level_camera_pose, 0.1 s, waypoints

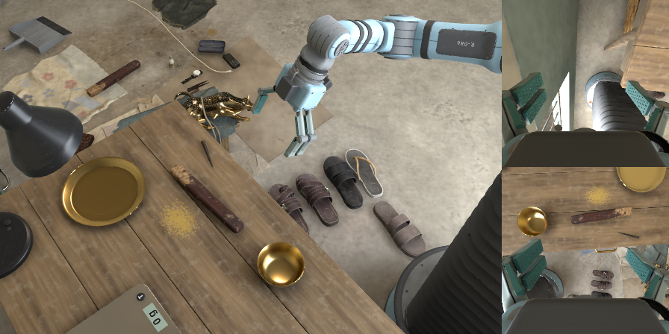R 47 804 670, -40 89 -23, -56 -4 82, 120. L 445 847 3, 3 100 -3, -69 4 72, 120. Camera 1796, 0 81 59, 100 0 0
R512701418460589477444496582120 L611712251503600497431504572120

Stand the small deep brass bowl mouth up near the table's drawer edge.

R509704404458587476447497584120 L611712251502600497431504572120
